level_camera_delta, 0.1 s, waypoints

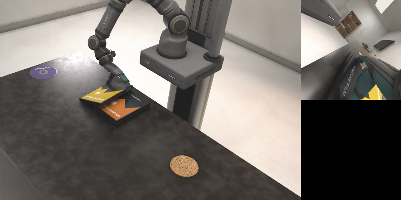R -55 852 1232, 14 96 -23, 70 -26 -67, 81, tips 6 -29 90, 18 107 92, 3 108 93. Camera 879, 6 59 80, 100 -10 0

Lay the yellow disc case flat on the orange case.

R499497501498497493500t507498499i500503498m500503498
